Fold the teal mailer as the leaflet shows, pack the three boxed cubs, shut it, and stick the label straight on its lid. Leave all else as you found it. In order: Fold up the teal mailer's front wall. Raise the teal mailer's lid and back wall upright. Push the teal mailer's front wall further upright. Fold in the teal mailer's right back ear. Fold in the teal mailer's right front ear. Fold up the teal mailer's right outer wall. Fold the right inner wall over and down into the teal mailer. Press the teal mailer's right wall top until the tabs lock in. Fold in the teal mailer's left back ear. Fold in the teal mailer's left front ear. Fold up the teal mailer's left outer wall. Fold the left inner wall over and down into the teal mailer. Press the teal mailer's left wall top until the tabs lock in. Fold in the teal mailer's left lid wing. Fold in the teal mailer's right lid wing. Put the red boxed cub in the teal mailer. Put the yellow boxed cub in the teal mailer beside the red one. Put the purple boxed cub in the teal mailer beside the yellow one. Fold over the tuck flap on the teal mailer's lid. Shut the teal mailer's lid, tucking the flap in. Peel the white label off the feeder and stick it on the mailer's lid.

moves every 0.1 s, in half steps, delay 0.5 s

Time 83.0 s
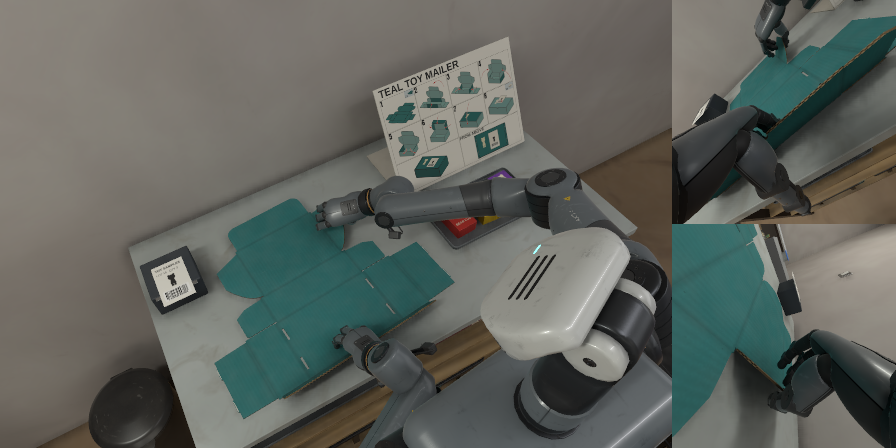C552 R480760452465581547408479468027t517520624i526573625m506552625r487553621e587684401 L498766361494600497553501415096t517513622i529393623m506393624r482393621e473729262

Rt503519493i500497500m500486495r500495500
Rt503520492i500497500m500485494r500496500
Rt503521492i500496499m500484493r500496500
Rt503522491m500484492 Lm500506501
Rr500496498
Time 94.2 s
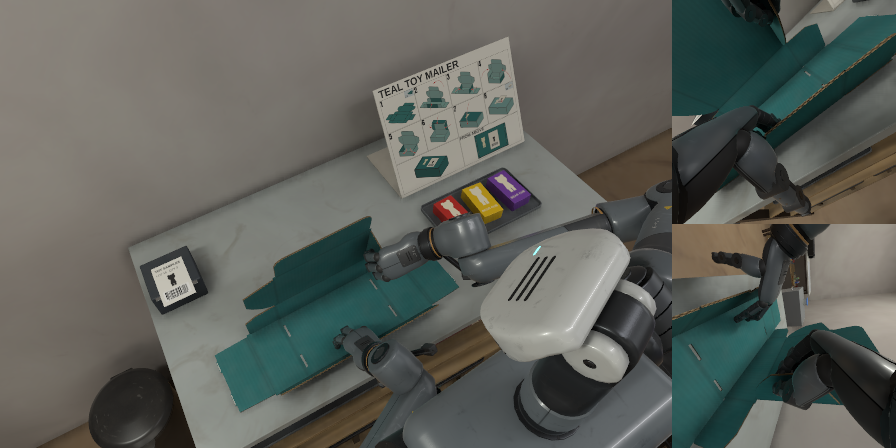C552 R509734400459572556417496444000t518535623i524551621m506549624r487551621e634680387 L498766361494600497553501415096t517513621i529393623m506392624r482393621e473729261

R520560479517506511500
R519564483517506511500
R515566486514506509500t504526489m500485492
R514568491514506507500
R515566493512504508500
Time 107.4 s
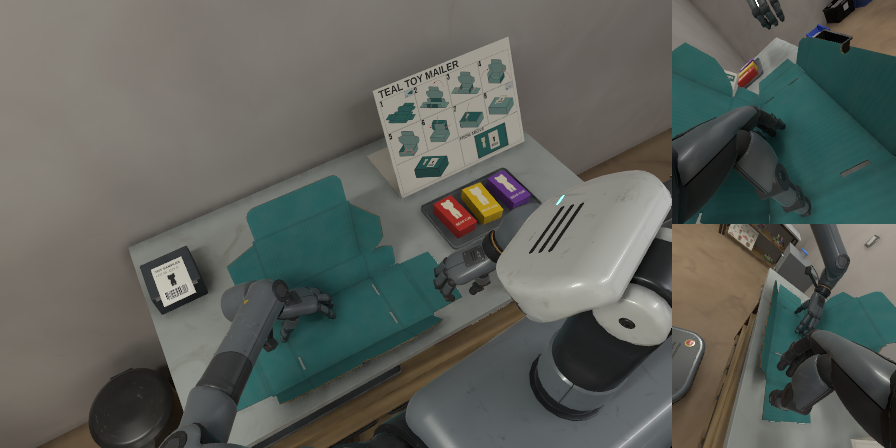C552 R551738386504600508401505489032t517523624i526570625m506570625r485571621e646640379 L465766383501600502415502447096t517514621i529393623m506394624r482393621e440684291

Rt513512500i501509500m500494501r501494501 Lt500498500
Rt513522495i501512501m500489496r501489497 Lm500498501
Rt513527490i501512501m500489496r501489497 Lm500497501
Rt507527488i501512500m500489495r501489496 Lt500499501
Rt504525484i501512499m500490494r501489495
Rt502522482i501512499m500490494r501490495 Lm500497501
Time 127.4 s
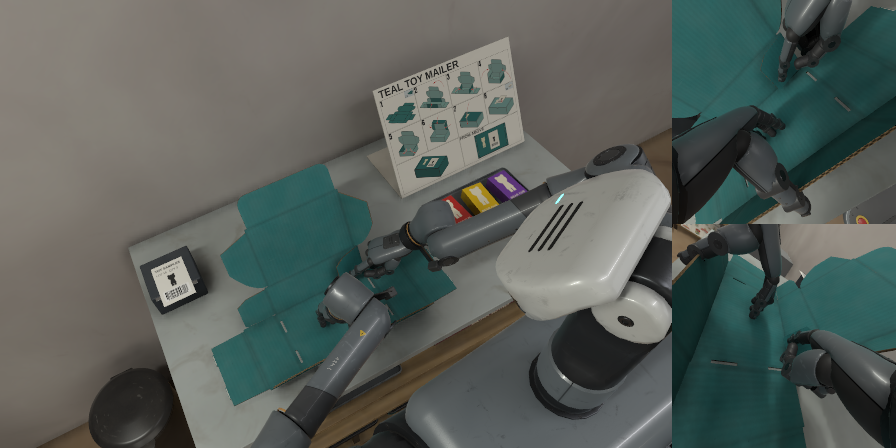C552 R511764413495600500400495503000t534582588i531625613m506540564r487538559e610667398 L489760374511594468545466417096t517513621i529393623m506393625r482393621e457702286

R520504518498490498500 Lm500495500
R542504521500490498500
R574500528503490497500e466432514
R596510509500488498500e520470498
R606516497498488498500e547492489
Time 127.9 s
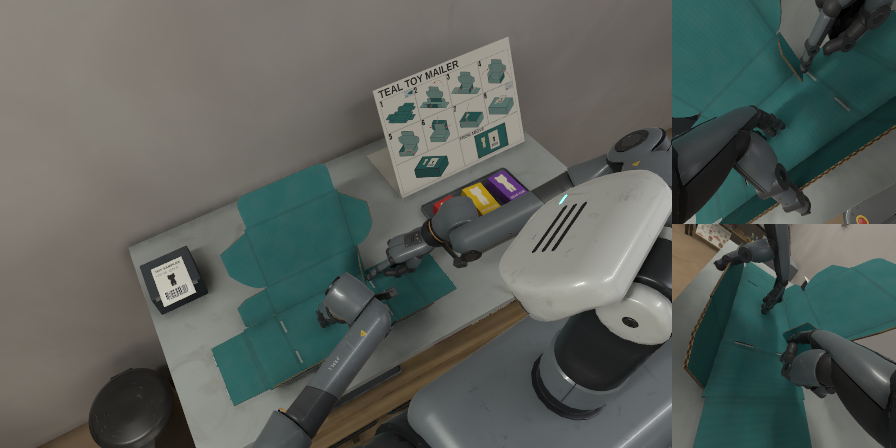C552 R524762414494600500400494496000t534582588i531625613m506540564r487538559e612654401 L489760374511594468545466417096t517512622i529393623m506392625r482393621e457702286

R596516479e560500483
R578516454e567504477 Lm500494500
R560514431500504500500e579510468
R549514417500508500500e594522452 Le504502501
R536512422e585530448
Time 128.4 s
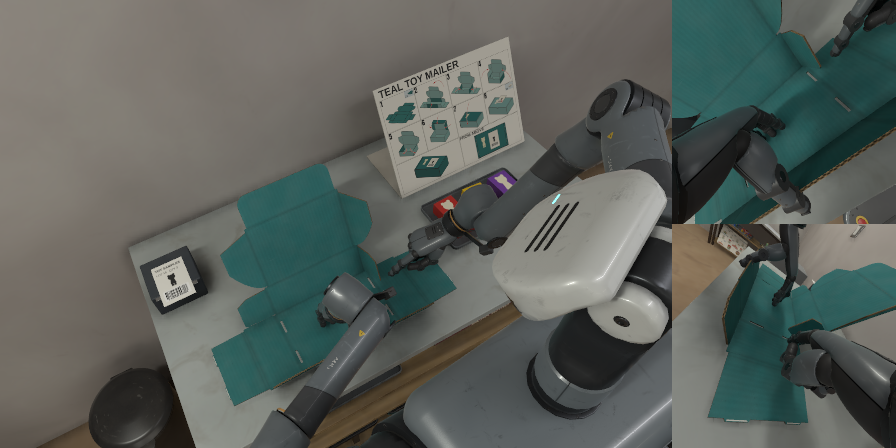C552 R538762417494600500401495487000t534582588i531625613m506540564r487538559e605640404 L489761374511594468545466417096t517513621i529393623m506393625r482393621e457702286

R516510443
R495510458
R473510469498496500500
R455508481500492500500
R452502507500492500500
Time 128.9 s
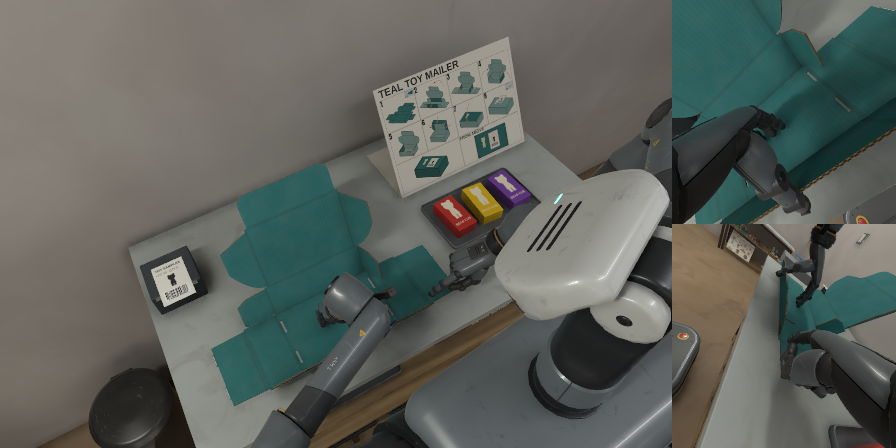C552 R560766400495600500401495487000t534582588i531625613m506540564r487538559e630644393 L489760374511594468545466417096t517513621i529393623m506393625r482393621e457702286

R470494529e458482534
R474486547500498500500e458472534 Le502502502
R470484548500496498500e479496515
R468484540498496500500e487508507
R482490520
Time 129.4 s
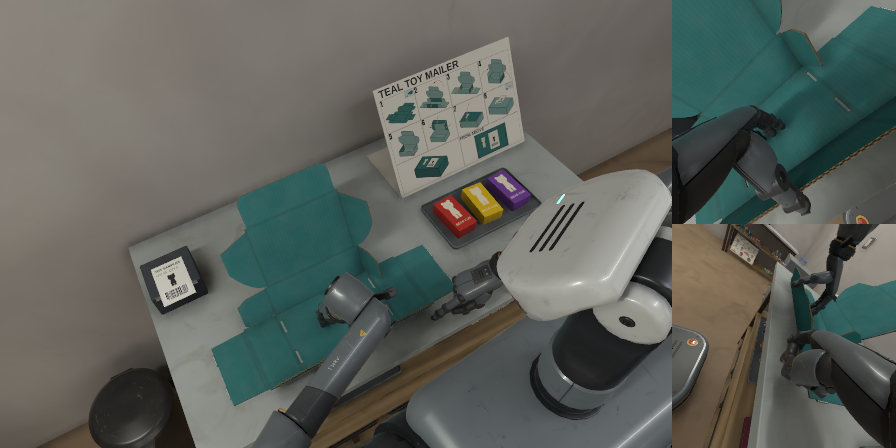C552 R556768391495600500401495484000t534582588i531625613m506540564r487538559e637653387 L489760374511594468545466417096t517513621i529393623m506393625r482393621e457702286

R492498510
R497502503500500500500
Lm500494499
hold
hold
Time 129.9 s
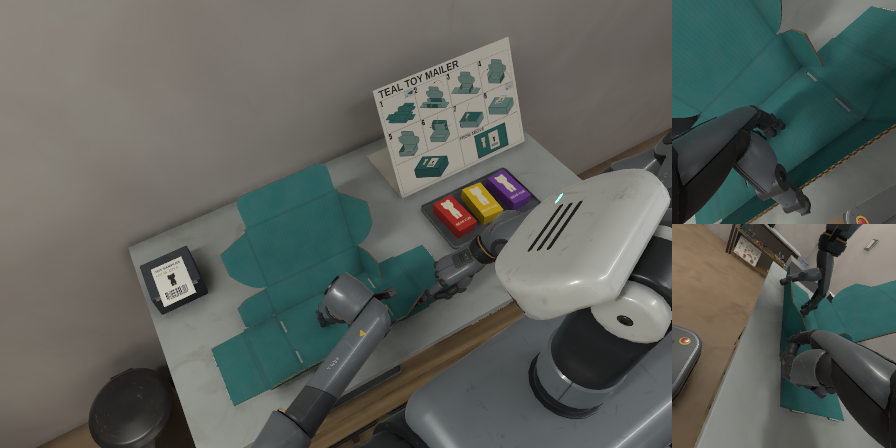C552 R548765401494600499402494480000t534582588i531624614m506540564r487538559e629651393 L489760374511594468545466417096t517513621i529393623m506393625r482393621e457702286

hold
hold
Lm500495500
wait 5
R474494514500494498500 Lm500495501
R450488525500486498500
R436490527500480500500
R434492517500478500500
R435496504500478500500
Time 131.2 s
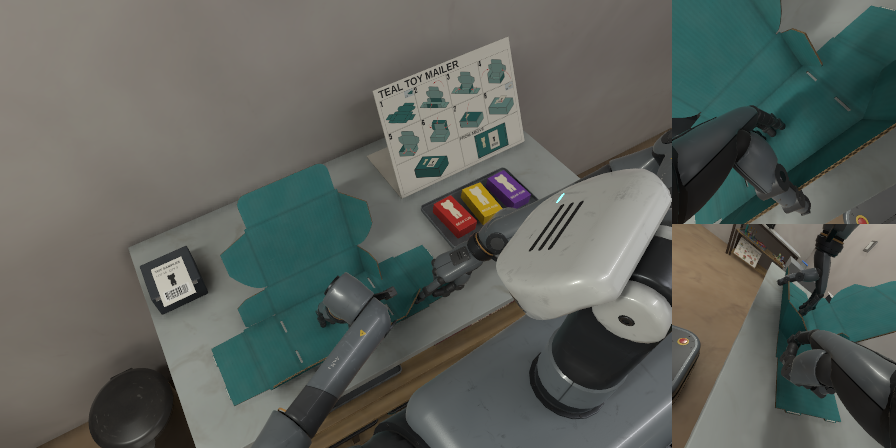C552 R548765401494600499402494480000t534582588i531624614m506540564r487538559e629651393 L489761374511594468545466417096t517513621i529393623m506393624r482393621e457702286

R437498492500480500500
R443504476500482500500e458516514
R452510461500486500500e460510513
R468514450500492500500
R482516447
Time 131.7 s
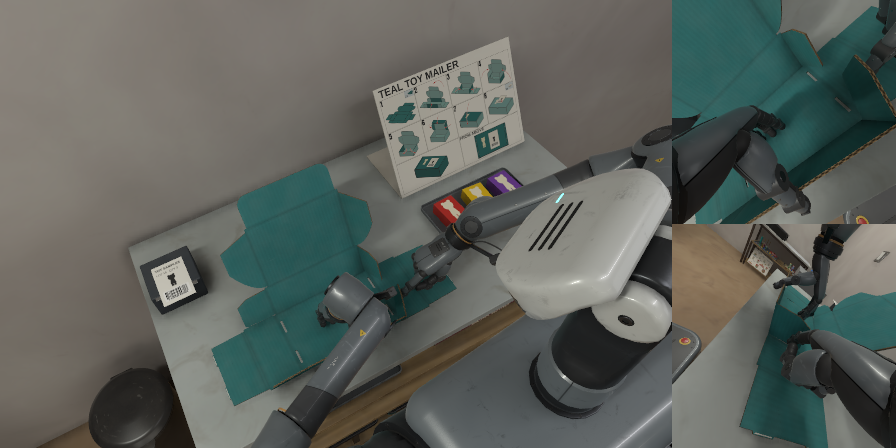C552 R534762406495600499407495465000t534582588i531624614m506540564r487538559e619657397 L489760374511594468545466417096t517513621i529393623m506393625r482393621e457702286

R492510465
hold
hold
R502502508
R512494536498502498500 Lm500494499
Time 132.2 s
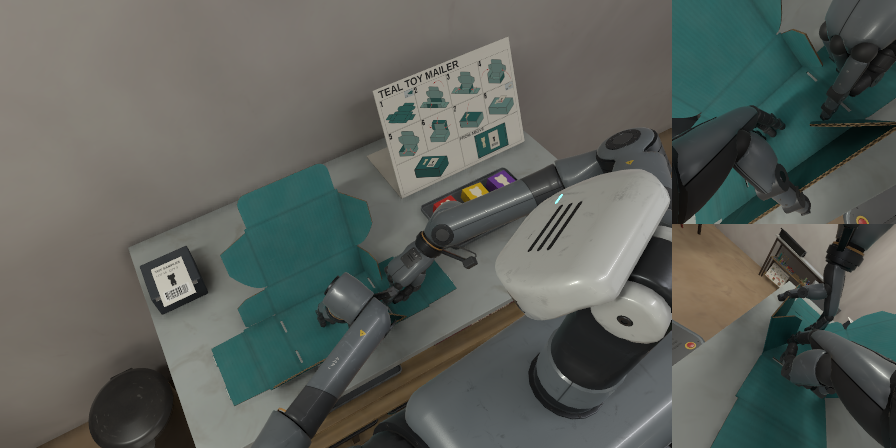C552 R522764396495600498412495453000t534582588i531624614m506540564r487538559e611660400 L489760374511594468545466417096t517513621i529393623m506393625r482393621e457702286

R527486566498508498500
R550486567500514500500
R568492555500520498500
R566494540498532490500e534458495 Lm500494500
R557492536498544482500e519442502
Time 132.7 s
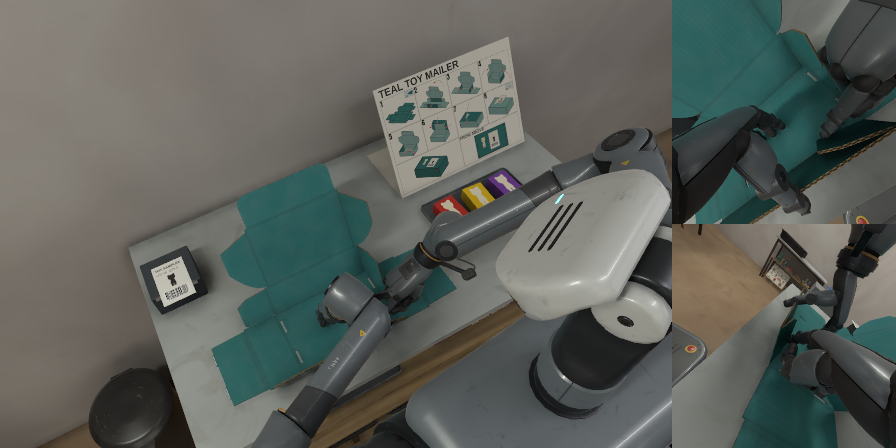C552 R522765393495600498412495453000t534582588i531625613m506540564r487538559e611660400 L489760374511594468545466417096t517513621i529393623m506393625r482393621e457702286

R549490534499550478500e520450498
R548490530497552478500e526468490
R550488530495554479500
R550488532497556478500
R551490534497554478500
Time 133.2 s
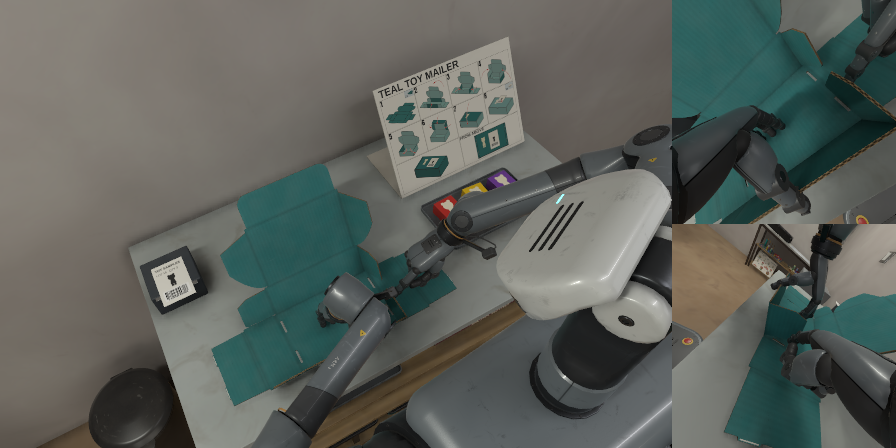C552 R538761409500600498404499474000t534582588i531625613m506540564r487538559e621651398 L489761374511594468545466417096t517513621i529393623m506392624r482393621e457702286

R549490534497554478500
R549490534497554478500
R546492531498550480500 Lm500495501
R529496520499532488500
hold
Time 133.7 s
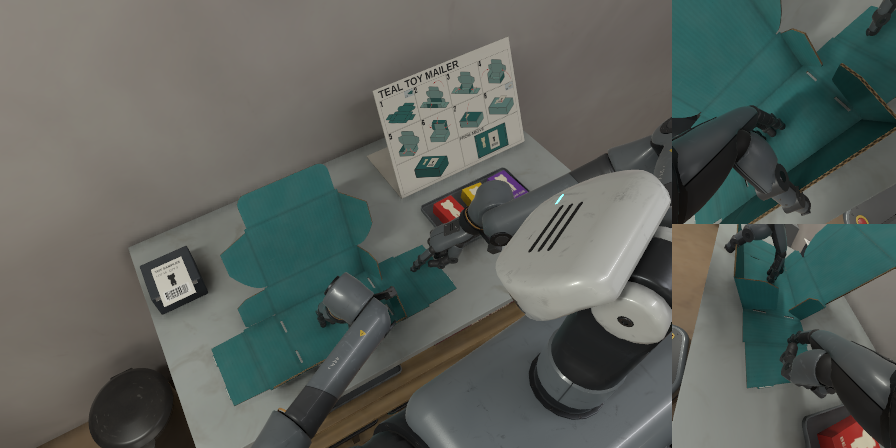C552 R553758416518598491405520523000t534582588i531625613m506540564r487538559e630646393 L489761374511594468545466417096t517513621i529393623m506393624r482393621e457702286

hold
hold
hold
hold
hold
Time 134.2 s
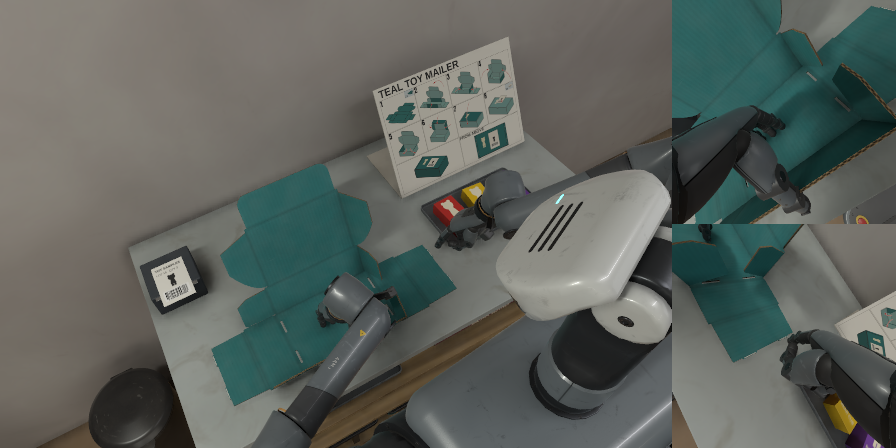C552 R564755423527594480424533556000t534582588i531625613m506540564r487538559e633645391 L489760374511594468545466417096t517513621i529393623m506393625r482393621e457702286

hold
hold
hold
Lm500494499
hold
hold
hold
hold
hold
hold
hold
Lm500495500
hold
hold
hold
hold
hold
hold
hold
Lm500495500
Lm500495501
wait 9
Lm500494499
hold
hold
hold
Lt500498501
Lt502482503m500495500
Lt503478503
Lt504473503
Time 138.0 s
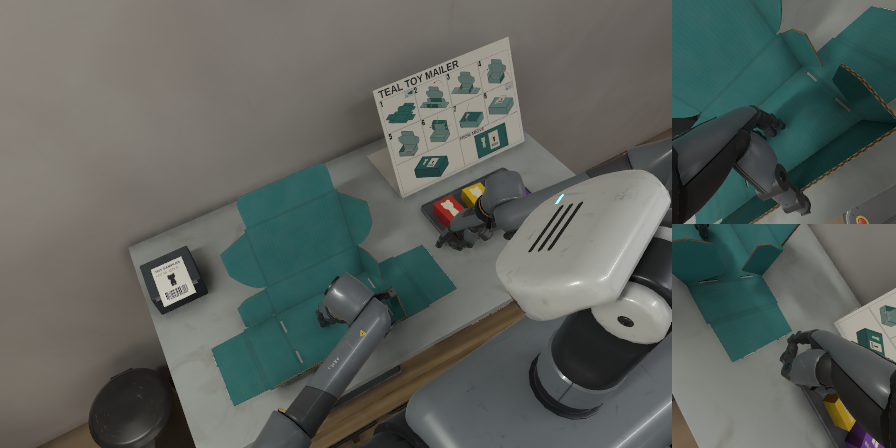C552 R564755423527594480425534556000t534582588i531625613m506540564r487538559e633645391 L489761374511594468545466417096t517513621i529393623m506393624r482393621e457702286

Lt504470500
Lt504470498
Lt504473495
Lt503483495
Lt501494497
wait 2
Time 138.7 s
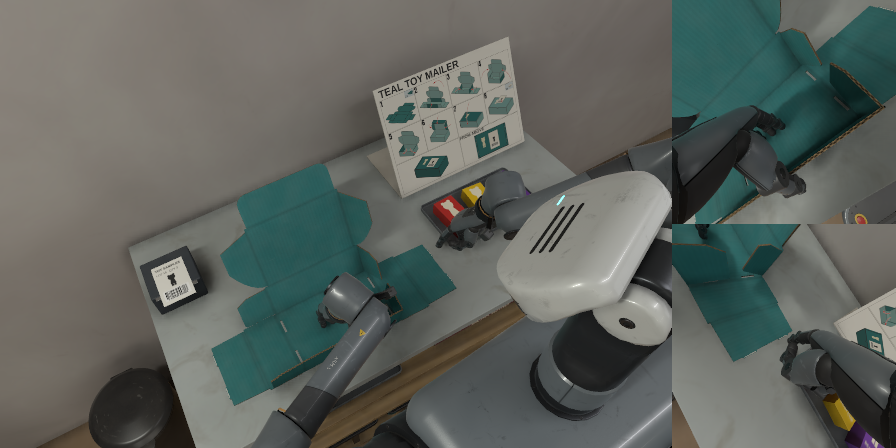C552 R564755422527594480425534557000t534582588i531625613m506540564r487538559e633645391 L489760374512594467545466417075t520484625i529393623m506392624r482393621e457702286

hold
Lt498512502
R498504502
R499526506 Lt499511501
R498546509 Lt499509500
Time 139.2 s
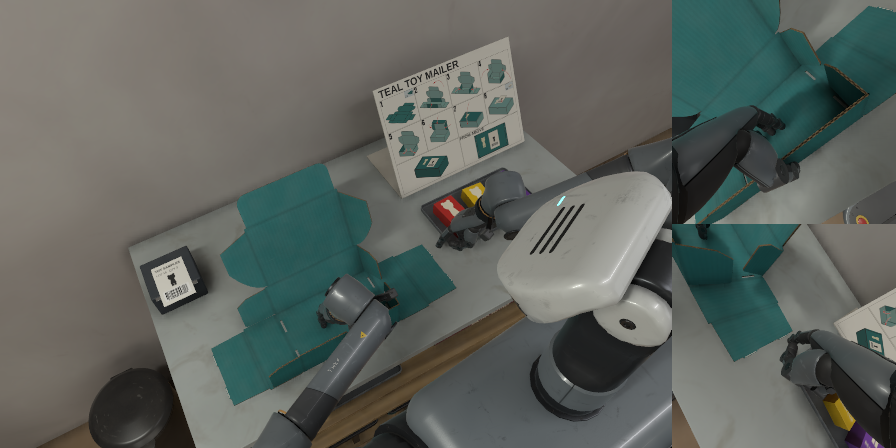C552 R564755422527594480425533557000t534582588i531625613m506540564r487538559e633645391 L489761373511594468545467417066t522474622i529393623m506390623r482393621e457702286

R497548507
R497538505 Lt500500501
R498522502 Lt501493501
Lt501489501
R500516500497500495500 Lt501489501
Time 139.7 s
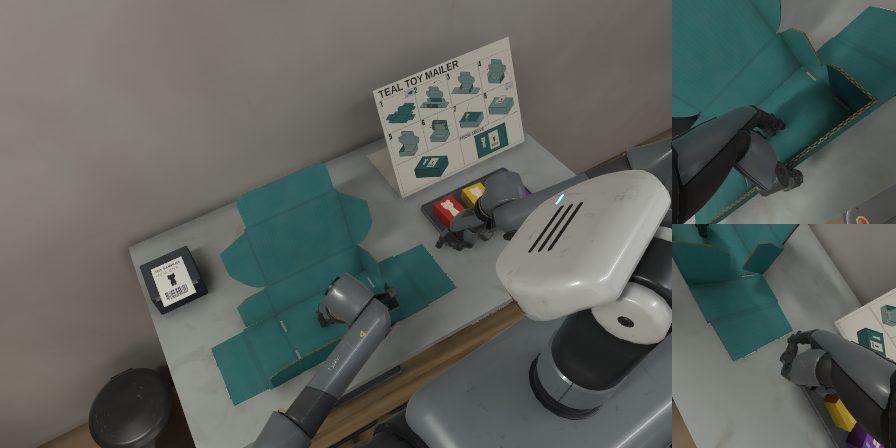C552 R564757423527594480425534557000t534582588i531625613m506540564r487538559e632647391 L489761374511594468545467417077t520486623i529393623m506391624r482393621e457702286

Lt501490501
Lt501495501
Lt500504501
Lt498514500
R498512500496500491500 Lt497520498
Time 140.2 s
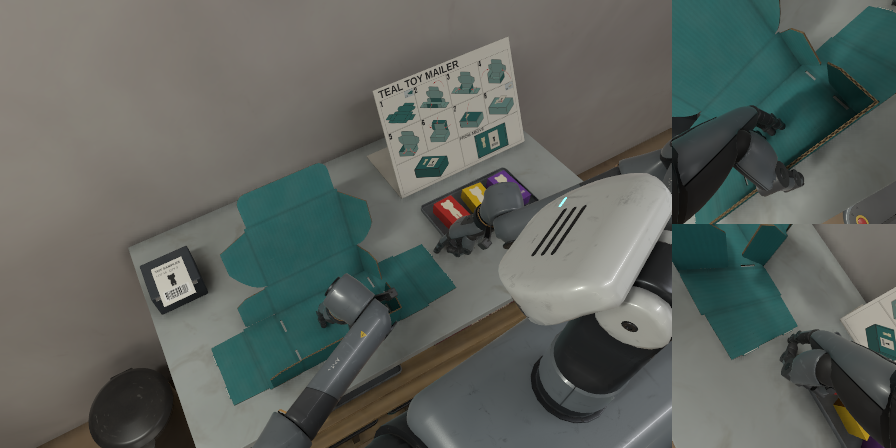C552 R564764424525595482424531557000t534582588i531626613m506540564r487538559e631652391 L489760374511594468545466417076t521484624i529393623m506390624r482393621e457702286

R488506494500500482500
R477502489503500477500 Lt501494498
R477506487499500486500
R483512489492498502500 Lt502483499
R490518492486498511500 Lt502482498
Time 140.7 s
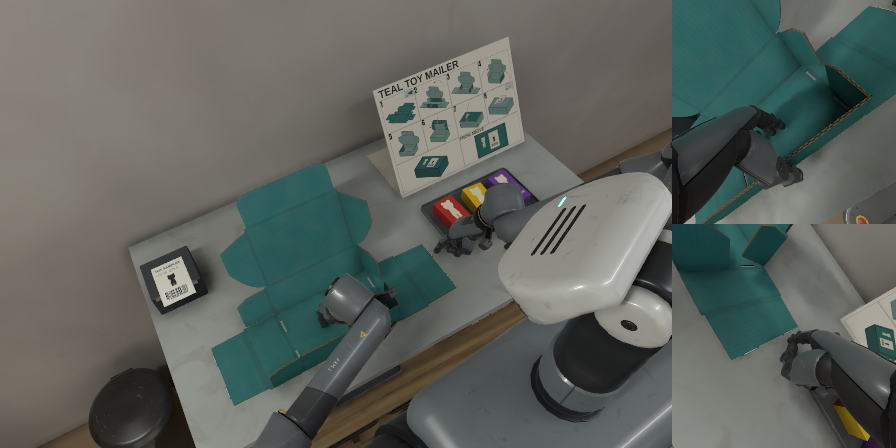C552 R564764424525595482424530557000t534582588i531625613m506540564r487538559e631652391 L489760374511594468545466417079t520487626i529393623m506390624r482393621e457702286

R492520492482496518500 Lt502484498
R492522492481494523500 Lt502490499
R492522492479494523500 Lt500498501
R492518490481494523500e477488517 Lt499508502
R490512490482494520500e477482517
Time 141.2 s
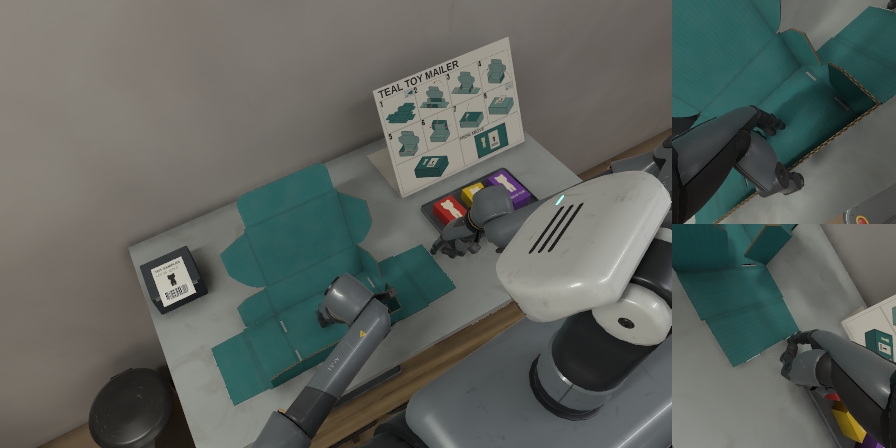C552 R561763423528595483426532559000t534582588i531624614m506540564r487538559e630653392 L489760374511594468545466417076t520484623i529393623m506391624r482393621e457702286

R488504492486494518500 L501520496492502494500t499512500
R488496490491494516500 Lt498513499
R483488487495494513500 L502518491t499510499
R482484486498494509500
R482488486499494504500 Lt500501499
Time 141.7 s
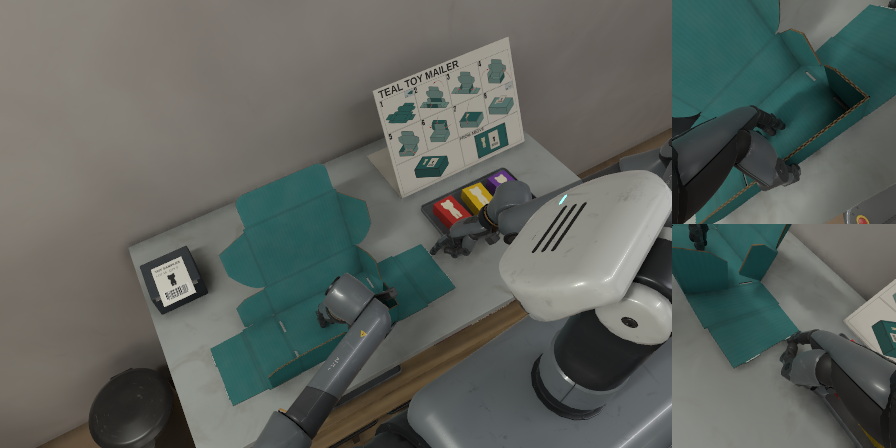C552 R561766423504595470419521555000t534582588i531624614m506540564r487538559e629650393 L488761374511594468545466418070t521479624i529393623m506391624r482393621e457702286

Lt501493500
R494500501498496500500 Lt502486500
R496502501 Lt502483500
Lt502484500
L503520495t502487501
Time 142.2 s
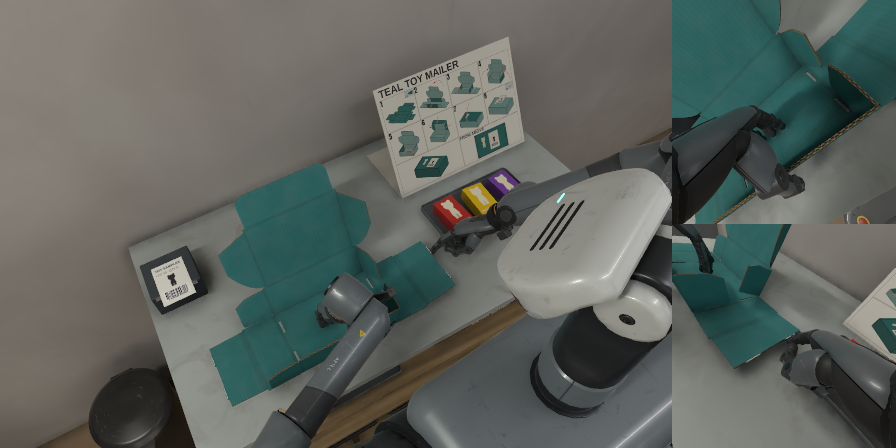C552 R559764421492593465417513554000t534582588i531624614m506540564r487538559e631649392 L488761374511594468545467417084t519493623i529393623m506392624r482393621e457702286

Lt501496502
R496500501 Lt500506502
R489488496504500499500 Lt499513500
R482476492508502498500 L501520496
R479472490510500498500 Lt500504498
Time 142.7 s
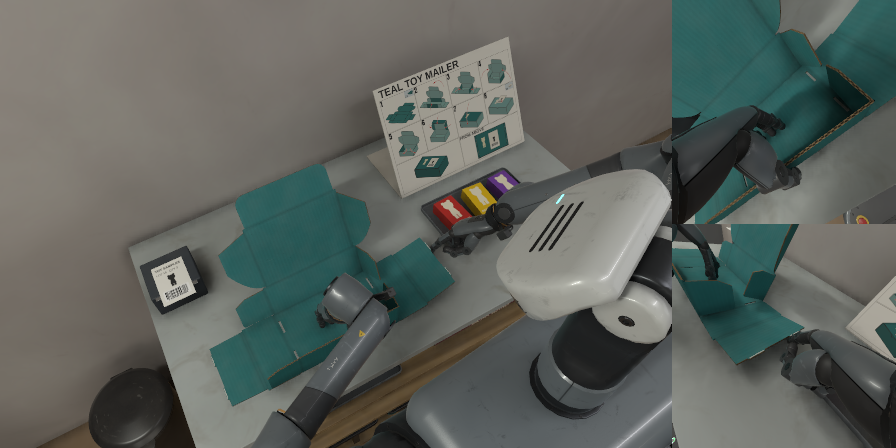C552 R559764421492593464416513553000t534582588i531624614m506540564r487538559e631650392 L488761374511594468545466417070t520478623i529393623m506392624r482393621e457702286

R477474489509500496500e518494488 Lt501500497
R476480483507500496500e519504485 L505518493t501497497
R476482483507500496500 Lt501495497
R487478495507500494500
R501470504503498493500 Lt500496501
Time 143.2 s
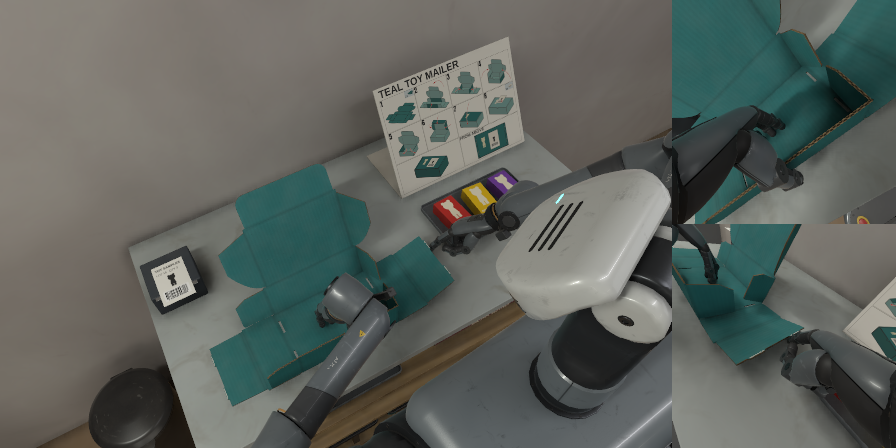C552 R558760420493595468417512555000t534582588i531624614m506540564r487538559e632645392 L488761374511594468545467417079t519488625i529393623m506393624r482393621e457702286

R511482512497498497500 Lt501494503
R520510518492498500500 Lt501493503
R528528523490496502500 Lt501492502
R528534523493498504500e477492517
R525544519493498504500e487526507
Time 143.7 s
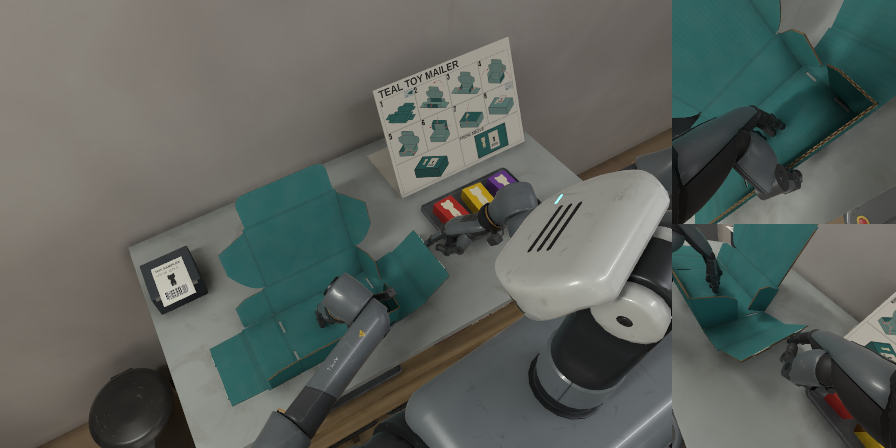C552 R554754417497597475418512556000t534582588i531624614m506540564r487538559e636644389 L488761374511594468545467417074t520483621i529393623m506392624r482393621e457702286

R520554514491498506500 Lt498512498
R506550507492498508500 Lt498515498
R487536495
R473518490503496503500
R466504485510488510500
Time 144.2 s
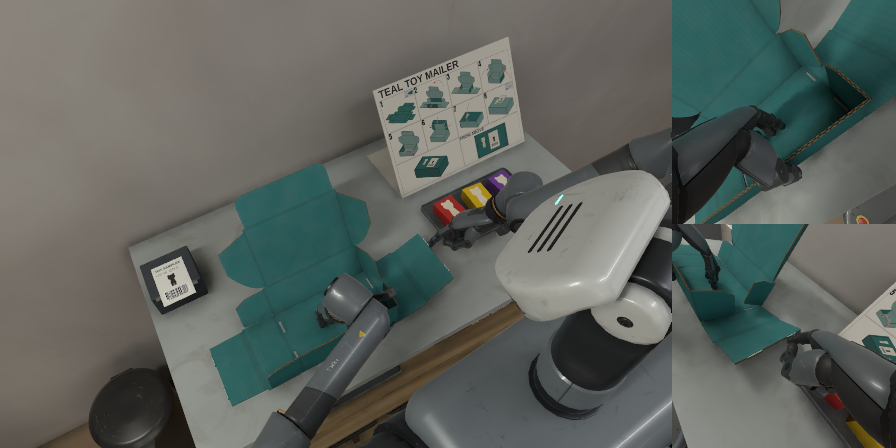C552 R560758421497595469417514554000t534582588i531625613m506540564r487538559e631643393 L488761374511594468545466417070t521479625i529393623m506391624r482393621e457702286

R463498482518480514500 Lt500498500
R464500486522474516500 L505518493t502490501
R465506489522470516500 Lt503484501
R468510493522470516500 Lt503484501
R470510494520472514500 Lt502485501
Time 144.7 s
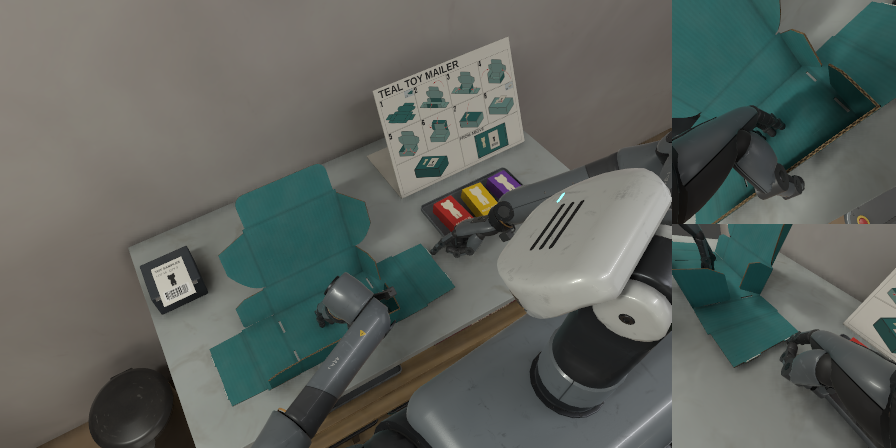C552 R561767423492594467417512554000t534582588i531621615m506540564r487538559e630651393 L488761374511594468546467418083t519493623i529393623m506393624r482393621e457702286

R472510494515476511500 Lt501492500
R468506487510476508500
R464498484510472506500 Lt498514498
R463488482511470504500 L500520498t498517498
R464480484511470504500 Lt498516498
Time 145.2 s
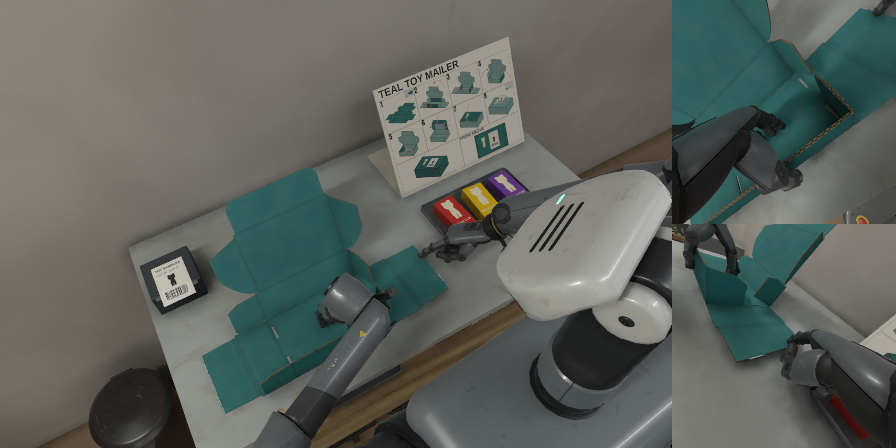C552 R553768422482597484407488535000t534582588i531625613m506540564r487538559e634663386 L488761374511594468545466417071t521480624i529393623m506391624r482393621e457702286

R467474489511470502500e487492513
R470474492510468498500 Lt499504500
R469474497509466496500 Lt500496501
R467478497509466496500 Lt502484501
R466482502507466496500 Lt503479500
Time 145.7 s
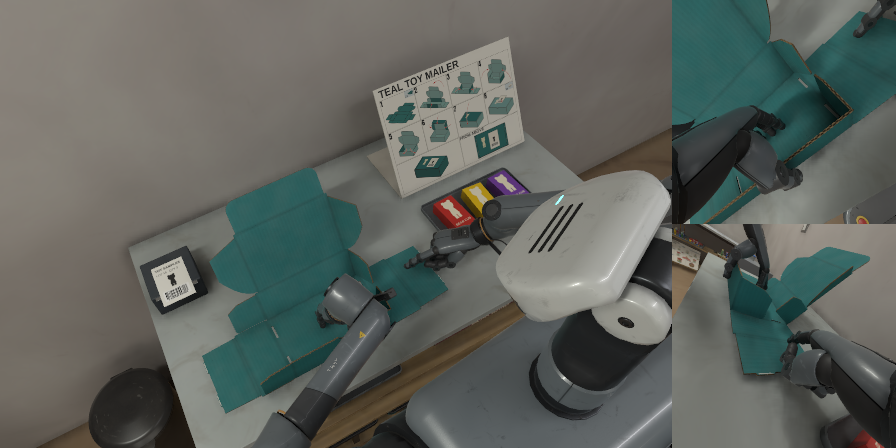C552 R545767417479597489403480512000t534582588i531625613m506540564r487538559e633668385 L488761374511594468545467417078t520487623i529393623m506392624r482393621e457702286

R464484506505466497500 Lt503479500
R467480509505470497500 Lt502486499
R474470510503476497500
R483460508502484498500
R489450507500490498500
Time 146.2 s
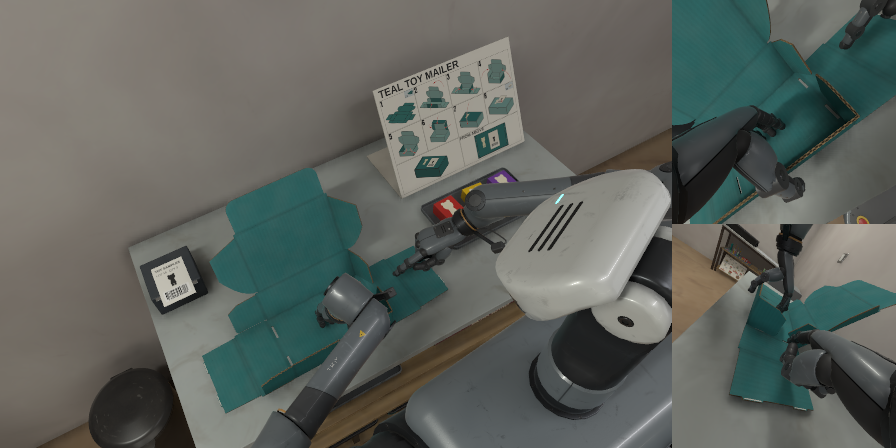C552 R536760415483598493404482480000t534582588i531625613m506540564r487538559e628667389 L488761374511594468545467417082t519491623i529393623m506392624r482393621e457702286

R493456506500494498500e502472510
R495478505
hold
hold
hold
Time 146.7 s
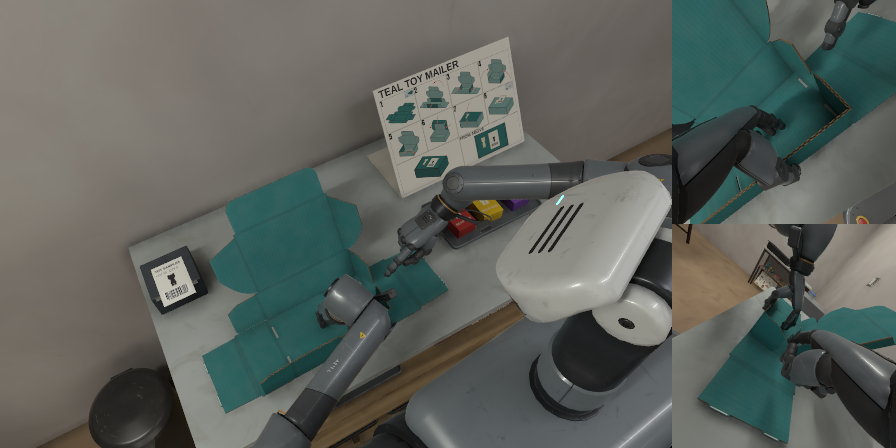C552 R529750416487599494412486454000t534582588i531625613m506540564r487538559e622665393 L488761373511594468545467417067t521476623i529393623m506390624r482393621e457702285

hold
R499504504
R499504506
hold
R499504504
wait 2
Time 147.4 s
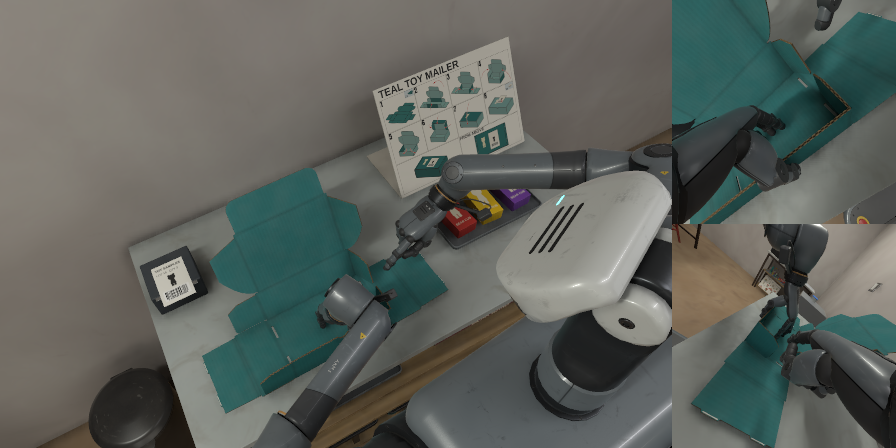C552 R528746416488599494413486453000t534582588i531625613m506540564r487538559e622663394 L488761373511594468545467417067t521475623i529393623m506390624r482393621e457702285

R517504511498522492500 L500522498
R537502518498544484500 L500524498
R545502519500552482500
R543502519500552482500
R541504519498552482500
R541508517498550482500
R540514516498548480500 L502524498
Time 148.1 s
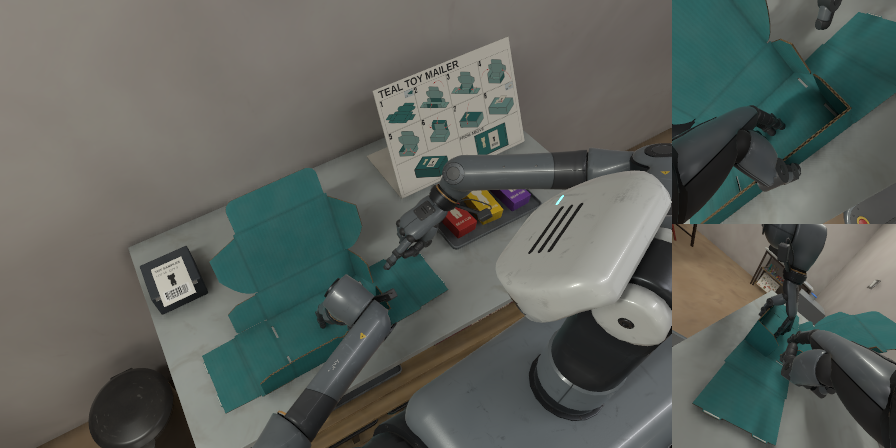C552 R531746418491599495408490463000t534582588i531625613m506540564r487538559e626659393 L488761373511594469545467417067t522476623i529393623m506391624r482393621e457702285

R540522514497548478500
R540530512495546477500
R537538510494544475500
R537540510494544473500
R535540509494542475500
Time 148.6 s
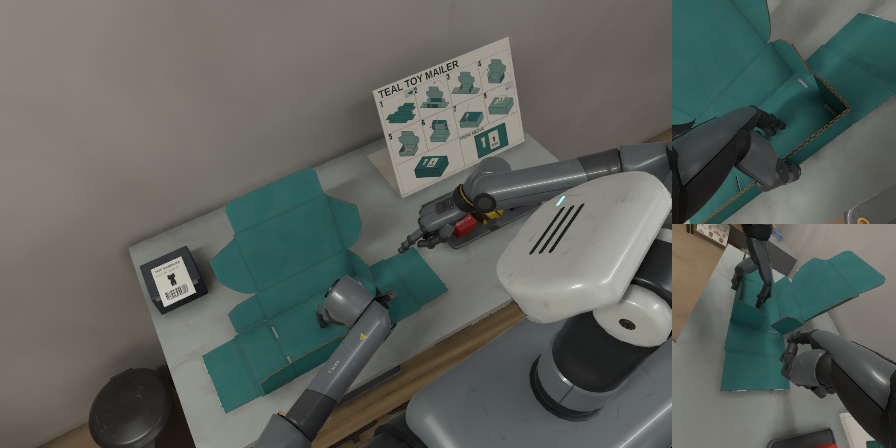C552 R545746421507600495401507510000t534582588i531625613m506540564r487538559e633651390 L488761373511595469545468417067t522476623i529393623m506391624r482393621e457702285

R520526506496526484500
R505510505
hold
hold
R499524506
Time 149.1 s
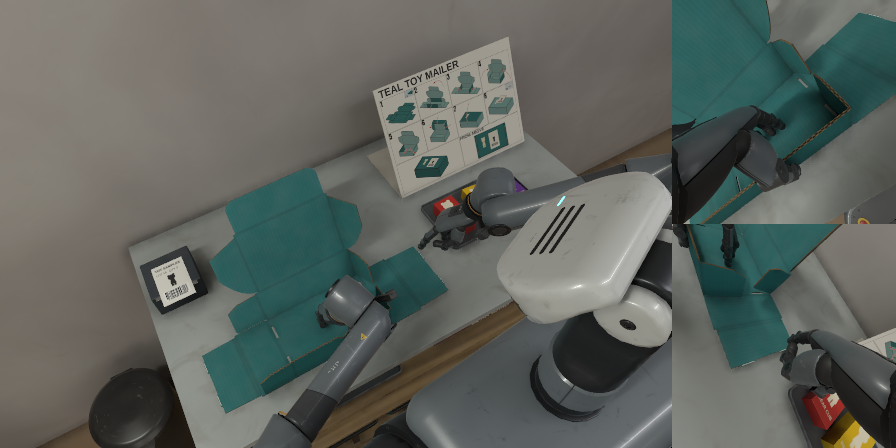C552 R556754422525595484418530549000t534582588i531625613m506540564r487538559e634656388 L488761373510595469545468417067t521476623i529393623m506391624r482393621e457702285

R501544506
R501546504
R499536504e490516502
R497522505e493506504
hold
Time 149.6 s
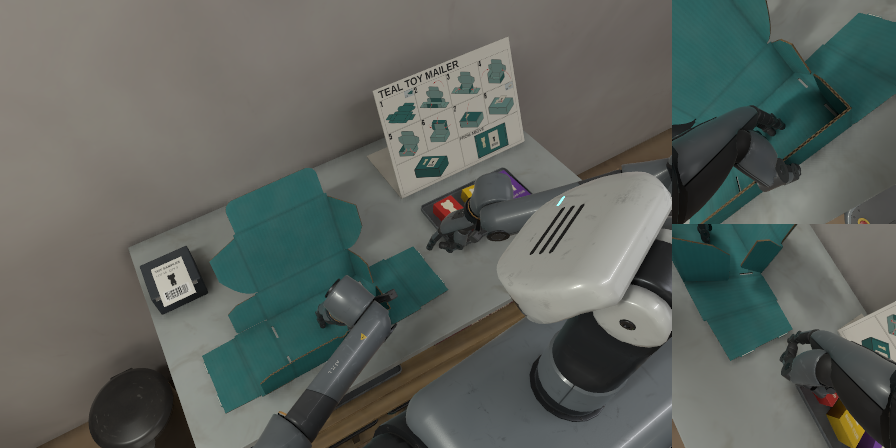C552 R558757422528594481423534555000t534582588i531625613m506540564r487538559e634656388 L488761373510595469545468417067t521476623i529393623m506391624r482393621e457702285

hold
hold
R489510496500502484500
R477504491505502474500
R475508489499500486500
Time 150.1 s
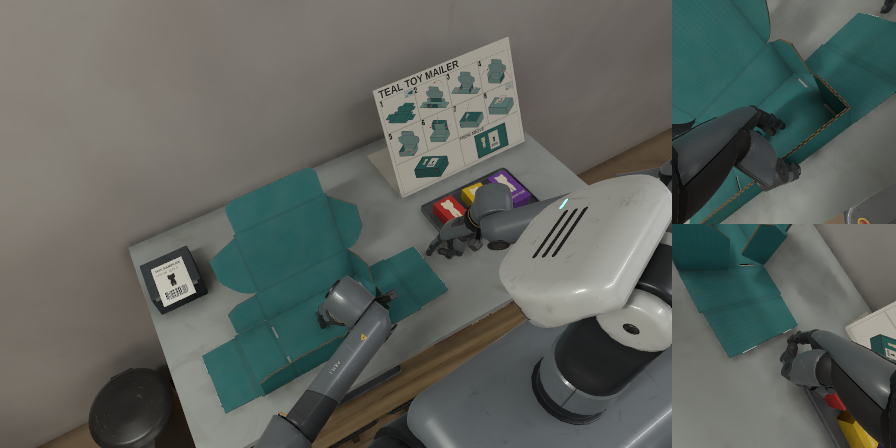C552 R558763423526595483422531555000t534582588i531625613m506540564r487538559e632661388 L488761373511595469545468417067t522475623i529393623m506390623r482393621e457702286

R482514492490500502500
R490518494484498512500
R494522493482496518500
R494524493480496521500
R492522494481496523500
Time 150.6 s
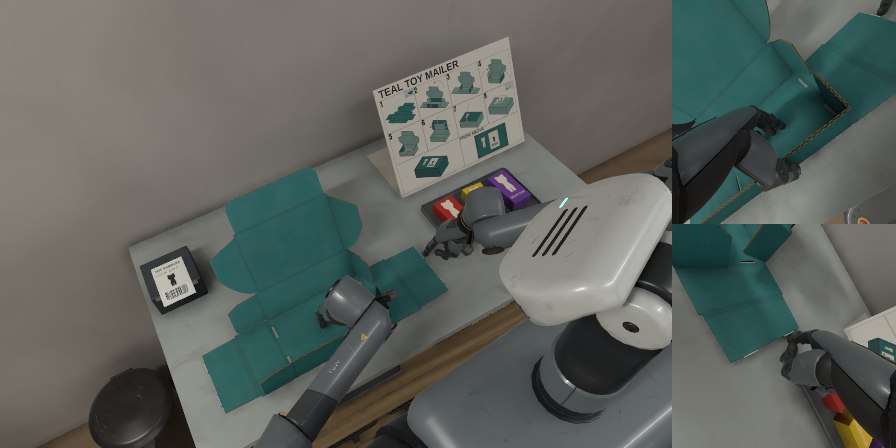C552 R556763422532594486425534557000t534582588i531626613m506540564r487538559e631662389 L488761373510595469545468417067t521475623i529393623m506391623r482393621e457702285

R492518494481494523500
R490512494482494520500
R486504493486494520500
R486498491490494519500
R483490489493494514500
